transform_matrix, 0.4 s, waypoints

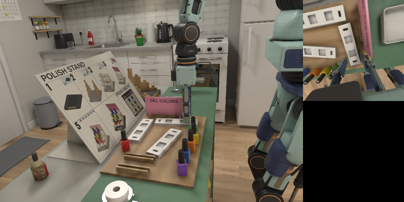R 382 206 49, 0 0 -100, 7 -100 0, 52. Base. Camera 271 905 376, 31 -88 -35, -95 -30 -8
matrix: 0.998 0.068 0.004 0.382 0.068 -0.998 0.002 0.206 0.004 -0.002 -1.000 0.049; gripper: 0.052
base: 0.000 0.000 0.000

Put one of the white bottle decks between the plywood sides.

matrix: 0.998 0.068 0.004 0.384 0.068 -0.998 0.002 0.205 0.004 -0.002 -1.000 0.031
